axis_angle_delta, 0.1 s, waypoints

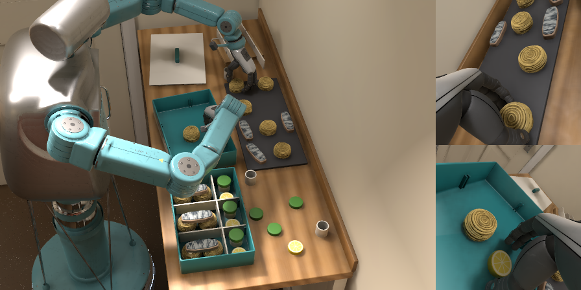R 475 14 29, 0 3 -100, -20 98 3, 66, tips 15 6 124, 21 87 125, 4 88 125. L 593 234 36, -25 6 -96, -77 59 24, 45, tips 16 -15 125, 21 -75 125, 4 -75 125. Base. Camera 273 -1357 1386, 11 69 -71, 99 -15 0

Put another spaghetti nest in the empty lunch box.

right position: 0.0 -0.1 1.7; rotation: -0.68 0.12 -0.72 0.5; thumb: 0.0 0.0 0.0; index: 0.0 0.0 0.0; middle: 0.0 0.0 0.0
left position: 0.0 0.0 -0.1; rotation: -0.27 -0.38 0.89 0.5; gripper: 3.1; thumb: 0.1 -1.0 -0.1; index: 0.0 0.6 -0.1; middle: 0.0 0.5 -0.1
